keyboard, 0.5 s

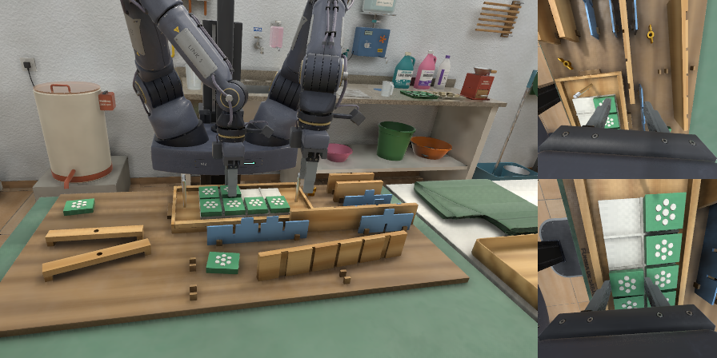R -68 390 750, 1 100 -9, 22 -9 -97, 59. L 105 311 651, 0 100 0, 2 0 -100, 58. Base. Camera 452, 3 43 90, 100 -7 0

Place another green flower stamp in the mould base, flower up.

R> f1 z15
